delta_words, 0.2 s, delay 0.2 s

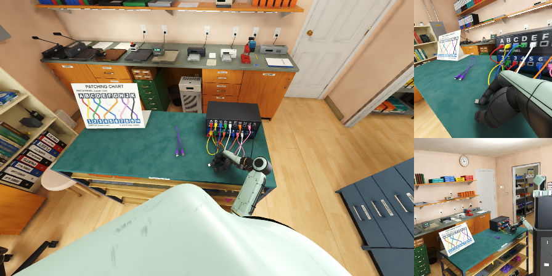R 47 718 359, -69 71 -18, -26 0 97, 8, tips 19 36 149, 21 75 150, 8 52 90, -13 48 80. Base. Head 59 52. Camera 1606, 0 79 62, 100 0 0

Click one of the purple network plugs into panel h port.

R right 2 down 4 near 7 tipaway 0 open 1t500501500i500501501m500500500r500500500
